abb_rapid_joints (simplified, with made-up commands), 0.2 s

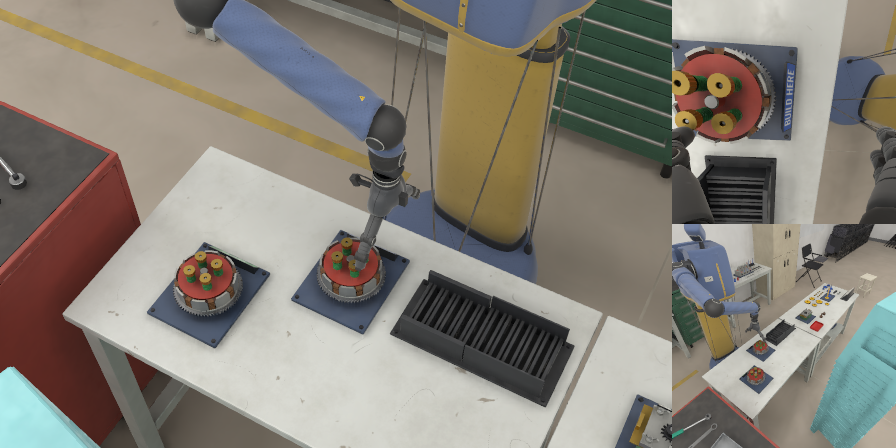R joints 87 4 -118 109 -64 -11 3, 528 124 110, -1 0 -100, -99 -17 1, 152, tips 0 -117 158, 15 119 160, -15 119 160. Torso joints 900. Base. Camera 1534 889 1749, -46 -42 -79, -65 76 -3
MoveAbsJ [86.9,4.2,-117.9,108.9,-64.3,-11.2,3.0], v10, fine, tool0;
g_MoveTo 152.3;
Set_thumb [0.0,-116.6,158.0];
Set_index [15.2,118.8,160.1];
Set_middle [-15.2,118.8,160.0];
Set_torso [899.8];
Set_base [0.0,0.0,0.0];

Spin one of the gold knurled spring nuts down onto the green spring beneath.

MoveAbsJ [86.8,6.0,-118.0,106.8,-63.8,-8.0,-1.0], v150, fine, tool0;
Set_thumb [0.0,-112.1,161.4];
Set_index [15.2,118.9,160.0];
Set_middle [-15.2,118.2,160.3];
Set_base [0.0,0.1,0.0];
